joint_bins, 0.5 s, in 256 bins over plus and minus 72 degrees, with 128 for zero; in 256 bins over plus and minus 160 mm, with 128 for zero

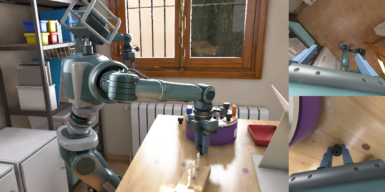R joints 61 111 -72 111 -85 79 0, 262 -542 26, -2 -2 -100, 3 -100 2, 25. L joints -20 124 31 111 122 -85 35, 384 325 186, 0 0 -100, 0 -100 0, 110. Torso joints 390. Base. Camera -310 -1176 465, 46 85 -27, 88 -48 -3

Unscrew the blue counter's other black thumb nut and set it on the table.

127 128 127 128 128 126 128 44 128 128 128 128 128 128 128 255 128 128 128 128
